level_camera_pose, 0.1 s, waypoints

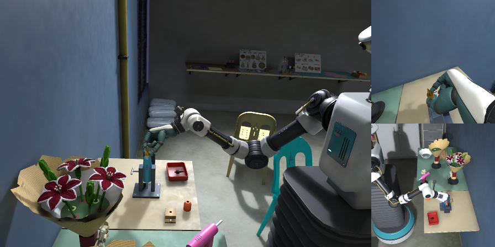R -114 507 875, -36 67 -65, -88 0 48, 6, tips 15 31 124, 15 61 125, 7 44 74, -10 40 66, -22 39 59. Base. Camera 697, 3 39 92, 100 -7 0
R472627469464567435412500548006t500500500i500500500m500500500r500500500l500500500 B500500500

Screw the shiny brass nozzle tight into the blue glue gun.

R472627468442567453437500578000t505537483i507467483m500500495r500500495l501500497
